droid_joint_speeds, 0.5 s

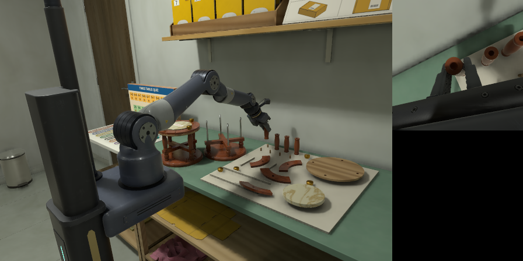R joints -4 79 30 -16 35 26, 855 26 114, 61 -12 -79, -19 -98 0, 23. Torso joints 574. Base. Camera -372 -746 583, 65 70 -31, 72 -69 -7

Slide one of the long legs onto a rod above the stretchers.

[-0.40, -0.41, 0.26, -0.54, 0.50, 1.07, 0.99, 0.000, 0.000, 0.000, 0.000]
